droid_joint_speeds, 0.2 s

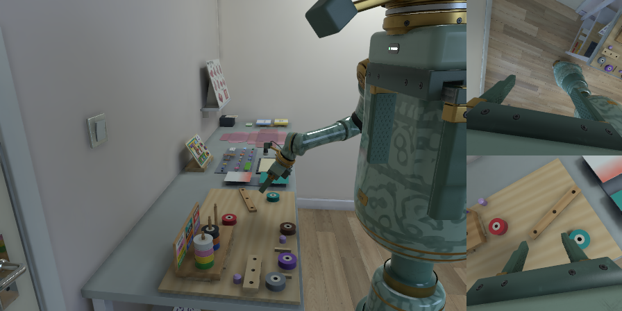R joints -22 50 -4 121 37 -75 78, 346 -419 109, 49 -21 -85, -40 -92 -1, 66. L joints 17 138 -16 115 162 -91 32, 292 449 500, 0 0 -100, 0 -100 0, 110. Torso joints 451. Base. Camera 441 725 611, 2 -95 -31, -100 -1 -3

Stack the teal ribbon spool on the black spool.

[-0.62, 0.21, 0.48, -0.31, -0.08, 0.75, -0.17, 0.40, 0.00, 0.00, 0.00, 0.00, 0.00, 0.00, 0.00, 0.00, 0.000, 0.000, 0.000, 0.00]
